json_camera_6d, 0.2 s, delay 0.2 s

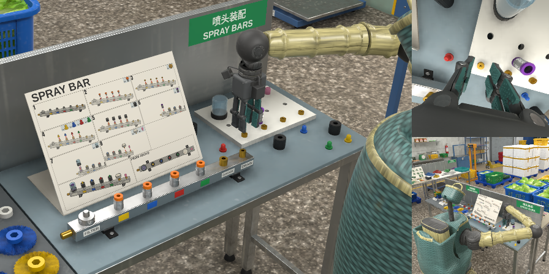R 111 -45 1916, -5 84 54, 78 -30 54, 35. Base. Camera 1050, 4 -84 -54
{"arm": {"position": [0.111, -0.045, 1.916], "rotation": [-0.621, -0.447, 0.644, 0.782, -0.304, 0.544], "gripper": 0.035}, "base": [0.000, 0.000, 0.000]}

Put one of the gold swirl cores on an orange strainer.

{"arm": {"position": [0.110, -0.043, 1.919], "rotation": [-0.621, -0.448, 0.643, 0.782, -0.306, 0.542], "gripper": 0.035}, "base": [0.000, 0.000, -0.001]}
